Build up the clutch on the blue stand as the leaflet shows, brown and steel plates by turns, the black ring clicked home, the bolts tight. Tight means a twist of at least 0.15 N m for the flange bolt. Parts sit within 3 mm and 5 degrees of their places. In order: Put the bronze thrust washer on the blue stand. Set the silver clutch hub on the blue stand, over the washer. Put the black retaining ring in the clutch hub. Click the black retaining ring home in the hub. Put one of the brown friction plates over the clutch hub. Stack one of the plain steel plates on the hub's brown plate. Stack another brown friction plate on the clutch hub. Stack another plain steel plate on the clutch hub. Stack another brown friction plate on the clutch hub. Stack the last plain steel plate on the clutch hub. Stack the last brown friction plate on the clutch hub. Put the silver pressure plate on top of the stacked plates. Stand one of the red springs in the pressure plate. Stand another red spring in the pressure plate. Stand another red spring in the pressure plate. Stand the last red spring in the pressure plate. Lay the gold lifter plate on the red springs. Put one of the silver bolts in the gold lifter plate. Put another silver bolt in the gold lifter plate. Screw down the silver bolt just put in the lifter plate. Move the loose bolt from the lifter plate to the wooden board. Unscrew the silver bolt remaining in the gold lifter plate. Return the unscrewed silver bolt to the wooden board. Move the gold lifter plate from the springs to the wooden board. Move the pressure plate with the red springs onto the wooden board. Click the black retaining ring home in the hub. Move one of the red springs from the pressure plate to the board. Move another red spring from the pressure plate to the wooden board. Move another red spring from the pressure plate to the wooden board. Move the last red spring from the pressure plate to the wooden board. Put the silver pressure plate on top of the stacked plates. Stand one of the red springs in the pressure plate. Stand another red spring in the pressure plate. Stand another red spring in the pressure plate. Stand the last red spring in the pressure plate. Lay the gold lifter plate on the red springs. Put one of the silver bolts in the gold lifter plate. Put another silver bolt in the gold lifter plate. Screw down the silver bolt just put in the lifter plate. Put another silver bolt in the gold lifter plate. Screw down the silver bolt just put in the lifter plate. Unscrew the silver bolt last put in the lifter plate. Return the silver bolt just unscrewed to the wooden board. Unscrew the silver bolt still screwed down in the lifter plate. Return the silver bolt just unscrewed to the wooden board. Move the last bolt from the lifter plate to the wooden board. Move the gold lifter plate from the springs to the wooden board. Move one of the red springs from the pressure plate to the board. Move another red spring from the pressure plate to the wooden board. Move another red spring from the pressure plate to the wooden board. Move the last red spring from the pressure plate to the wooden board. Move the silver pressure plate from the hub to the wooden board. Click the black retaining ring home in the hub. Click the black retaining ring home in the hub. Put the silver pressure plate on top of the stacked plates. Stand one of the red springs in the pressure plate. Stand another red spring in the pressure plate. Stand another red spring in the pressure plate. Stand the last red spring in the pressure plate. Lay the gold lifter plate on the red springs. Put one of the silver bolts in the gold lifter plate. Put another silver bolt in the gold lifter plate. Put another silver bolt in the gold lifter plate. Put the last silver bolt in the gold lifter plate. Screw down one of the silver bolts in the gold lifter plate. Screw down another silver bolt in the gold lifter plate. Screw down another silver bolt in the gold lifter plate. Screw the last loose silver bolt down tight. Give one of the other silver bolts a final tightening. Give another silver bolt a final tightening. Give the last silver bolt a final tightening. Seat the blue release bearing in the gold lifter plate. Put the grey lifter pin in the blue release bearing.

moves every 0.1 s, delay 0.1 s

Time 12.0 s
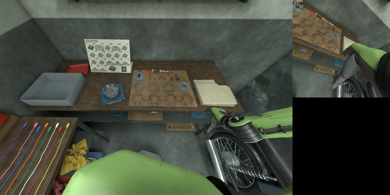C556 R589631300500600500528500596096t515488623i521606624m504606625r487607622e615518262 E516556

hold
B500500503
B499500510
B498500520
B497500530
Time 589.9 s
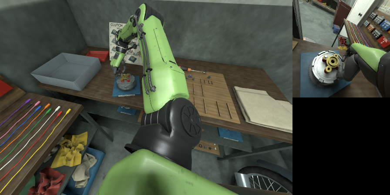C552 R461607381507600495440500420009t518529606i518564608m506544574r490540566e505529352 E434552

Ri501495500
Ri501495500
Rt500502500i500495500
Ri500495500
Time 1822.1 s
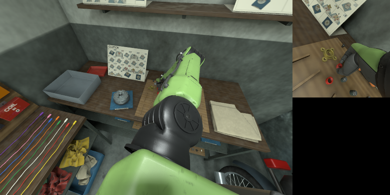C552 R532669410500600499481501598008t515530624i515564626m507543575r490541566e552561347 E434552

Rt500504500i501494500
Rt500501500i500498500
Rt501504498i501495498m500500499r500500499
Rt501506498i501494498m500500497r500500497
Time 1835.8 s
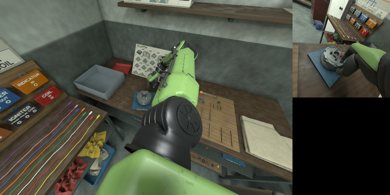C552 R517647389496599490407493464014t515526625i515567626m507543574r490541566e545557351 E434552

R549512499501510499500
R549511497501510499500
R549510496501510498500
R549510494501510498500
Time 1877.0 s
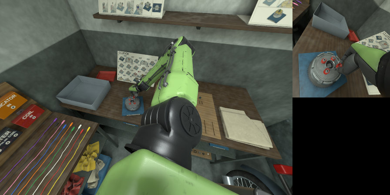C552 R478660376500600500423500564004t515533624i516561625m506544566r490541560e540553352 E434552

hold
hold
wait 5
R501500499
hold
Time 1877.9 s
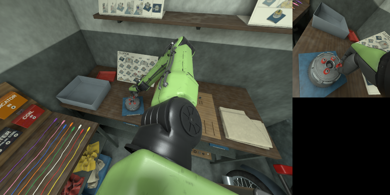C552 R478660376500600500423500564004t515533624i516561625m506544566r490541560e540553352 E434552

hold
R500500500
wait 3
R500501500
R500502500
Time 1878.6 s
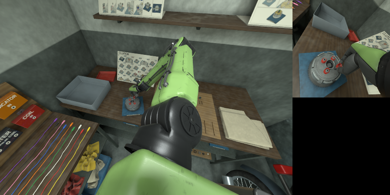C552 R479660376500600500423500564004t515533624i516561625m506544566r490541560e541553352 E434552

R500502500
R500502500
R500503500
R499504499
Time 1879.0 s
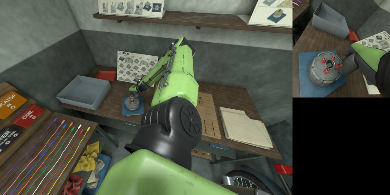C552 R479660376500600500423500564004t515533624i516561625m506544566r490541560e541554352 E434552

R499504499
R500505500
R500505500
R500505500t500504499i500496499m500500501
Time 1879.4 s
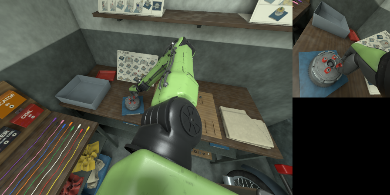C552 R479660376500600500423500564004t515533624i516561625m506544566r490541560e541553352 E434552

R500505499
R500504500
R500504500m500500501
R500503500
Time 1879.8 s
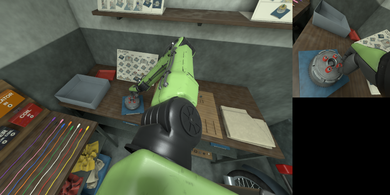C552 R478660376500600500423500564004t515533624i515561626m506544567r490541560e541553352 E434552

R500503499
R500502499
R500502500
R500501500
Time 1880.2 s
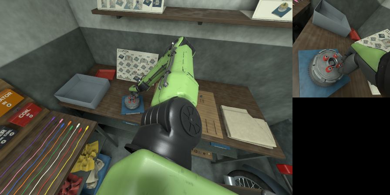C552 R478660376500600500423500564004t515533624i515561626m507544568r490541560e541553352 E434552

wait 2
Rt500502499i500497499
Rt500501500i500499500
Rt500499500i500501500
Rt500497500i500503500
Rt500496500i500504500
Rt500496500i499504500
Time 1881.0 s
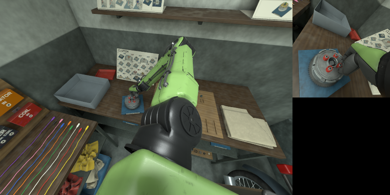C552 R478660376500600500423500564007t515531624i515563626m507544568r490541560e541553352 E434552

Rt500497500m500500502r500500502
Ri500501500r500499504
Rm500501503r500499505
Rm500500502
